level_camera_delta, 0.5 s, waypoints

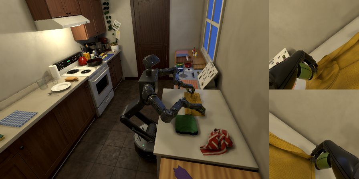R 551 942 1095, 53 83 -15, 80 -56 -23, 0, tips 16 43 122, 21 57 125, 4 56 124, -12 53 122, -27 54 109. L 559 912 1404, 41 91 -10, -88 42 23, 0, tips 16 -44 122, 21 -57 125, 4 -54 124, -12 -51 122, -28 -53 109. Base. Camera 1795, -6 49 87, 99 11 0

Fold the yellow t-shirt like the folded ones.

R499507500498500493501t500507497i499493498m500498499r500501500l500500500 L495522501498500495500t501492497i499508497m500500500r500499500l500500500 B500500500
